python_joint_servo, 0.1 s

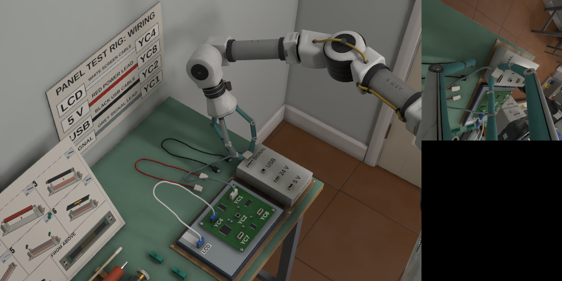R joints 87 35 -106 49 -70 99 27, 559 -269 58, -45 8 -89, -86 23 46, 48, tips 0 -51 199, 21 12 202, -15 7 201. Torso joints 392. Base. Camera 142 731 1437, 29 -56 -78, -89 -46 0
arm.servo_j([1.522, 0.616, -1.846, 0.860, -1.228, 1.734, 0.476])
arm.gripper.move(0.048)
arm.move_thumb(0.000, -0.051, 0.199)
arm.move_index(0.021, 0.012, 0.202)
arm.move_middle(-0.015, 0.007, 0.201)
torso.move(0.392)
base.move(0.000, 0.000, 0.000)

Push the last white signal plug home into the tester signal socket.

arm.servo_j([1.518, 0.615, -1.846, 0.856, -1.228, 1.732, 0.472])
arm.gripper.move(0.033)
arm.move_thumb(0.000, -0.052, 0.200)
arm.move_index(0.016, 0.009, 0.201)
arm.move_middle(-0.004, 0.004, 0.198)
